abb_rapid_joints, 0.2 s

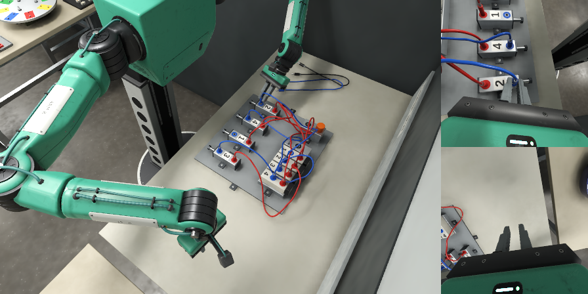R joints 90 69 -93 100 90 -86 38, 566 -440 214, 1 1 -100, -12 -99 -1, 20. L joints 77 69 -112 129 93 -44 -55, 352 205 75, -14 -54 -83, -97 24 1, 12. Torso joints 735. Base. Camera 731 -589 956, -35 45 -82, 80 60 -1
T_ROB_R: MoveAbsJ [90.0,68.9,-93.0,100.0,89.6,-85.9,38.3], vmax, fine, tool0;
T_ROB_R: g_MoveTo 19.5;
T_ROB_L: MoveAbsJ [76.7,69.3,-111.8,128.7,93.0,-43.7,-55.2], vmax, fine, tool0;
T_ROB_L: g_MoveTo 11.5;
Set_torso [734.5];
Set_base [0.0,0.0,0.0];

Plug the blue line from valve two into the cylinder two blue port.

T_ROB_L: MoveAbsJ [76.6,69.3,-111.8,128.5,93.0,-43.6,-55.5], vmax, fine, tool0;
T_ROB_L: g_MoveTo 0.0;
Set_base [0.0,-0.1,0.0];
